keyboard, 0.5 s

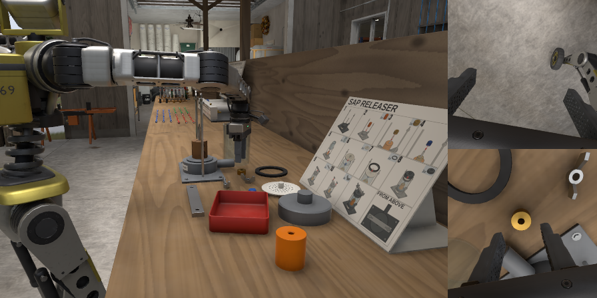R 54 282 1073, 0 100 0, -32 0 -95, 45. L -789 90 1382, 0 100 0, 70 0 -71, 110. Base. Camera 342, 0 23 97, 100 1 0

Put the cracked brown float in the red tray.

R> a71 r84 w15 q15 z31
